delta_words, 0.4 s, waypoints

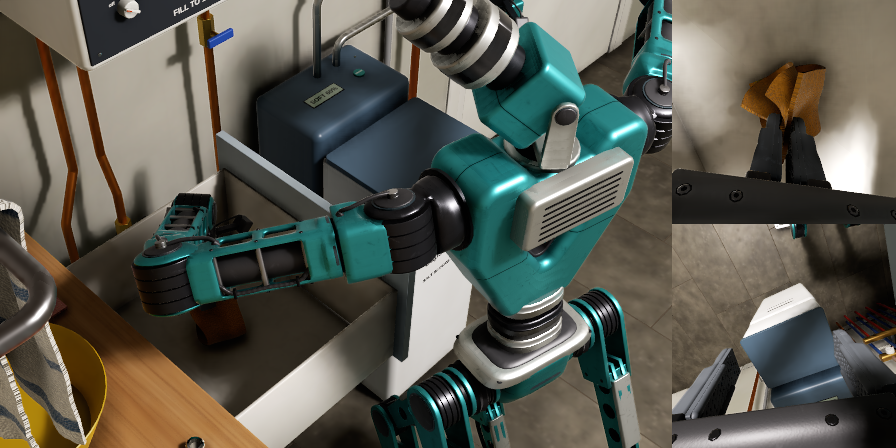R 263 1023 1413, 0 100 0, -84 0 -54, 94. L -221 1314 1128, 0 100 0, 45 0 -89, 11. Camera 2041, 0 71 71, 100 0 0

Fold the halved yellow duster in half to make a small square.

R right 0 L right 1 near 1 tipaway 0 close 2
